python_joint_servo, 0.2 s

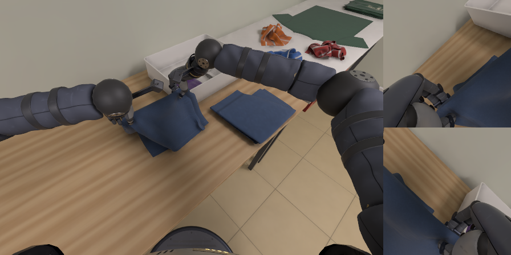R joints 84 19 -87 83 73 -55 19, 602 43 961, 1 0 -100, 67 74 0, 3, tips 18 44 121, 21 62 125, 4 62 125, -13 58 122, -27 58 109. L joints 77 48 -81 128 46 -107 105, 474 202 963, 1 1 -100, -84 -54 -1, 5, tips 17 -43 122, 22 -63 126, 4 -63 125, -13 -58 122, -27 -59 109. Torso joints 686. Base. Head 0 53. Camera 125 0 1390, 61 0 -80, 0 -100 0
right.servo_j([1.470, 0.333, -1.520, 1.447, 1.270, -0.955, 0.333])
right.gripper.move(0.003)
right.move_thumb(0.018, 0.044, 0.121)
right.move_index(0.021, 0.062, 0.125)
right.move_middle(0.004, 0.062, 0.125)
right.move_ring(-0.013, 0.058, 0.122)
right.move_little(-0.027, 0.058, 0.109)
left.servo_j([1.336, 0.834, -1.416, 2.240, 0.801, -1.873, 1.830])
left.gripper.move(0.005)
left.move_thumb(0.017, -0.043, 0.122)
left.move_index(0.022, -0.063, 0.126)
left.move_middle(0.004, -0.063, 0.125)
left.move_ring(-0.013, -0.058, 0.122)
left.move_little(-0.027, -0.059, 0.109)
torso.move(0.686)
base.move(0.000, 0.000, 0.000)
head.move(-0.001, 0.920)

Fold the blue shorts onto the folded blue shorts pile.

right.servo_j([1.535, 0.333, -1.486, 1.453, 1.324, -1.024, 0.345])
right.gripper.move(0.000)
right.move_thumb(0.019, 0.064, 0.111)
right.move_index(0.020, 0.045, 0.119)
right.move_middle(0.004, 0.055, 0.122)
right.move_ring(-0.013, 0.057, 0.122)
right.move_little(-0.027, 0.059, 0.109)
left.servo_j([1.487, 0.842, -1.434, 2.251, 0.945, -1.878, 1.831])
left.gripper.move(0.000)
left.move_thumb(0.019, -0.065, 0.111)
left.move_index(0.020, -0.045, 0.120)
left.move_middle(0.005, -0.055, 0.122)
left.move_ring(-0.012, -0.057, 0.122)
torso.move(0.685)
head.move(-0.001, 0.922)
